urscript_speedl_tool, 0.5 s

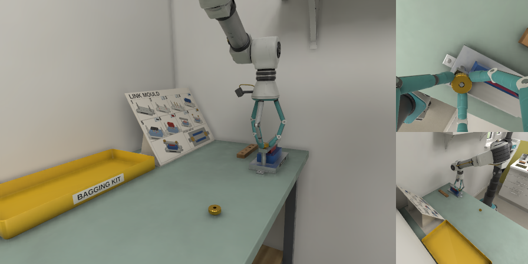R 208 218 752, 0 100 0, 58 0 82, 24, tips 0 -19 198, 16 9 198, -16 10 198. Base. Camera 309, -1 22 98, 100 4 0

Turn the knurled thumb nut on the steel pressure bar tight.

speedl(in_tool([-0.001, 0.000, 0.000, -0.02, -0.01, 1.98]), a=5)
rq_move(242)
set_thumb([0.000, 0.000, 0.000])
set_index([0.000, 0.000, 0.000])
set_middle([0.000, 0.000, 0.000])
set_base([0.000, 0.000, 0.000])
